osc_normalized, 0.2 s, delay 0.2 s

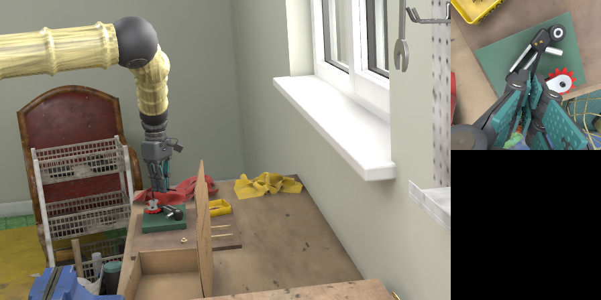R 777 -1 122, -2 2 -100, -92 -39 1, 3. Base. Camera -84 -1774 720, 51 82 -25, 83 -54 -9

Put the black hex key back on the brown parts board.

[0.054, -0.064, 0.046, 0.000, -0.001, 0.295, 1.00, 0.000, 0.000, 0.000]
